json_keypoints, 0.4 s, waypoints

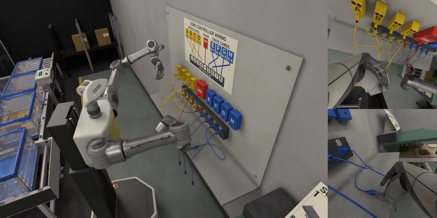R 572 13 823, 67 19 -72, 27 -96 0, 10, tips 15 32 134, 17 69 135, 7 47 80, -11 43 71. L 441 402 1171, -24 -89 -38, -38 -27 88, 21, tips 16 -32 134, 25 -69 136, 6 -70 135, -11 -70 131. Base. Camera 365 -898 1856, 5 80 -60, 99 -14 -10
{"right": {"points": [491.8, -9.1, 908.9, 568.2, 27.7, 822.7, 576.2, -1.5, 822.6], "thumb": [15.5, 31.7, 134.0], "index": [16.7, 69.3, 135.2], "middle": [6.6, 47.1, 80.3], "ring": [-10.6, 43.0, 71.1]}, "left": {"points": [469.8, 509.2, 1217.3, 432.8, 396.6, 1189.4, 448.6, 407.9, 1153.2], "thumb": [15.5, -32.2, 134.4], "index": [25.1, -69.1, 135.6], "middle": [6.3, -69.6, 135.2], "ring": [-11.2, -69.8, 131.3]}, "base": [0.0, 0.0, 0.000]}

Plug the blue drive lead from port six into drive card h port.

{"right": {"points": [524.7, -2.3, 892.0, 600.5, 35.9, 805.9, 609.2, 7.4, 806.0], "thumb": [15.3, 31.8, 134.0], "index": [15.7, 69.5, 135.2], "middle": [6.5, 47.1, 80.2]}, "left": {"points": [469.8, 509.5, 1217.4, 432.9, 396.9, 1189.6, 448.7, 408.2, 1153.3], "thumb": [15.6, -32.3, 134.4], "index": [24.5, -69.1, 135.4], "middle": [6.3, -69.4, 135.3], "ring": [-11.2, -70.5, 131.3]}}
